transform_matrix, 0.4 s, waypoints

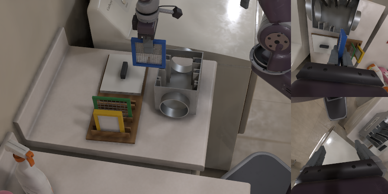R 286 15 324, 0 0 -100, 0 100 0, 94. L 380 389 265, 1 1 -100, -69 73 0, 15. Base. Camera -406 953 1174, 53 -36 -77, -61 -79 -5
right matrix: -1.000 0.000 -0.003 0.286 0.000 1.000 -0.003 0.015 0.003 -0.003 -1.000 0.324; gripper: 0.094
left matrix: -0.728 -0.685 0.005 0.380 -0.685 0.728 0.009 0.389 -0.010 0.003 -1.000 0.265; gripper: 0.015
base: 0.000 0.000 0.000

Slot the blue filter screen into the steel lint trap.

right matrix: -1.000 0.000 0.000 0.286 0.000 1.000 -0.001 0.015 0.000 -0.001 -1.000 0.324
left matrix: -0.746 -0.666 -0.002 0.338 -0.666 0.746 0.002 0.292 0.000 0.003 -1.000 0.256; gripper: 0.000
